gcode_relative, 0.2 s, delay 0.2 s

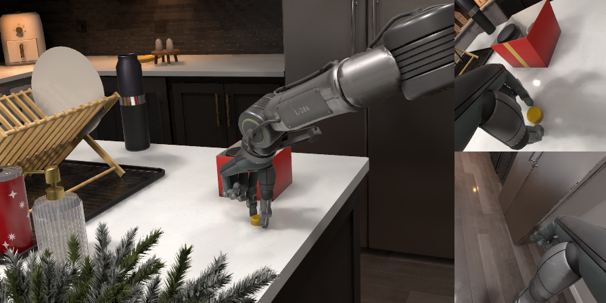R 687 -494 183, 0 0 -100, 100 0 0, 114, tips 18 -13 147, 25 124 148, 5 125 149, -15 125 145, -33 123 122. L 409 792 20, 0 0 -100, -100 0 0, 23, tips 18 -27 148, 18 -85 149, 8 -52 88, -12 -48 78, -26 -46 71. Camera -638 1196 479, 91 -30 -28, -33 -94 -7

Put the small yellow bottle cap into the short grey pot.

T2 G91 G1 X0.0 Y0.0 Z0.0 A0.0 B0.0 C0.0 S15.4
T2 M100 (thumb) 0.0 -3.4 0.2
T2 M100 (index) 0.0 3.4 0.1
